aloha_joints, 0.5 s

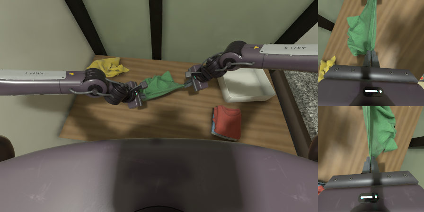R joints 99 48 -124 105 -37 -1 34, 512 -146 160, 24 35 -91, 90 28 34, 3. L joints 85 52 -115 123 -32 -30 66, 443 81 160, 42 -35 -83, -90 -28 -34, 2. Torso joints 812. Base. Head 0 64. Camera 118 0 722, 43 0 -90, 0 -100 0
[1.491, 0.903, -2.012, 2.144, -0.562, -0.527, 1.152, 0.02, 1.727, 0.844, -2.172, 1.831, -0.641, -0.014, 0.593, 0.02, 0.812, 0.000, 0.000, 0.000, 0.002, 1.118]

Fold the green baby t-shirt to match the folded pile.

[1.404, 0.821, -2.076, 2.182, -0.490, -0.717, 1.158, 0.00, 1.599, 0.965, -2.135, 1.942, -0.618, -0.180, 0.500, 0.01, 0.811, 0.000, 0.000, 0.000, 0.002, 1.118]
